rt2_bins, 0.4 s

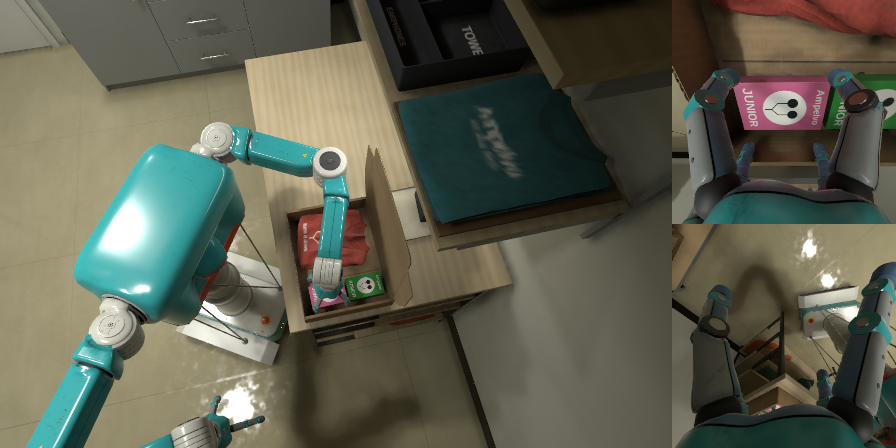R 339 -397 168, 0 0 -100, -58 82 0, 126, tips 0 -73 123, 95 0 109, 0 73 123, -96 0 109. L 455 27 58, 0 0 -100, 24 97 0, 116, tips 0 65 123, 65 0 123, 0 -65 123, -65 0 123. Base. Camera 565 -233 1226, -13 37 -92, 95 32 0

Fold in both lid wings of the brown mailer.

0 128 128 128 128 128 128 0 128 128 128 128 128 128 128 128 128 128 128 128 125 134 165 128 128 128 20 128 128 128 128 128 128 128 128 128 128 128 128 128 128 128
